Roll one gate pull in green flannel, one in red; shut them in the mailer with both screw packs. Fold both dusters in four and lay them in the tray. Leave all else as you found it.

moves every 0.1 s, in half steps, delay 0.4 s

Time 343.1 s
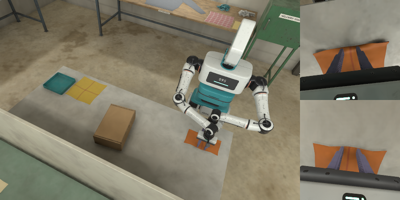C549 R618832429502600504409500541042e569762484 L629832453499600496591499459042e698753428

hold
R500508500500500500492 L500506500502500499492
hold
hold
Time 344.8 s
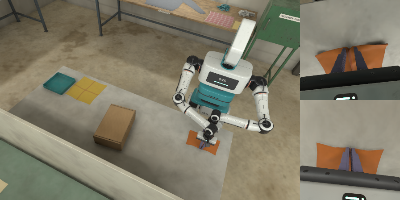C549 R618832429502600503409500541007e568763484 L628833453498600496591500459020e699753428

R500508500500500500497
L503506500502500499497
hold
hold
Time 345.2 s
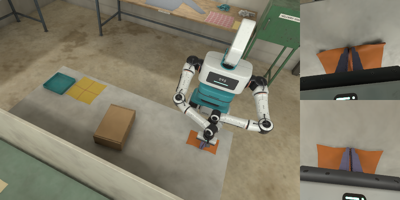C549 R618832429502600504409500540005e569763484 L628833453498600496591500459012e699753428

hold
L503506500502500499497
hold
hold
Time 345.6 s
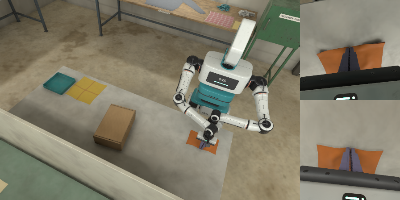C549 R618832429502600504409500540005e569763484 L628833453498600496591500459002e699753428

R498502501 L503502500
R498496501 L503496500
R499488498 L503488500
R500480500 L500478500
R500474500 L500474500
R500472500 L500472500
R500472500 L500472500
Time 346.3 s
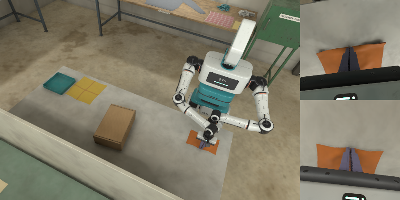C549 R617831429502600504409500541005e569762484 L629831453498600497591500459002e699752428

R500472500 L500474500
R500472500 L500474500
R500474500 L500472500
R500474500 L500474500
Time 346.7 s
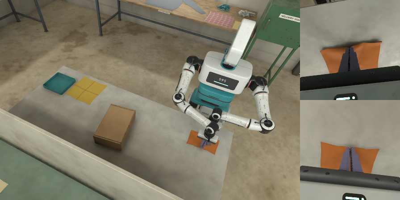C549 R618825429502600504409500541005e568760483 L629825453498600497591500459002e699749427

R500476500 L500478500
R500482500 L500482500
R500488500 L500488500
L500494500
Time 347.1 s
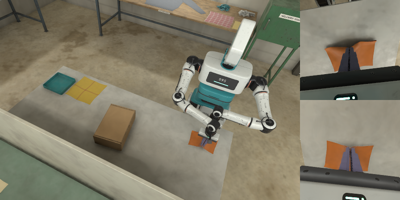C549 R618820429502600504409500541005e567758483 L629820453498600497591500459002e699747427

hold
hold
hold
R499490498 L500490500
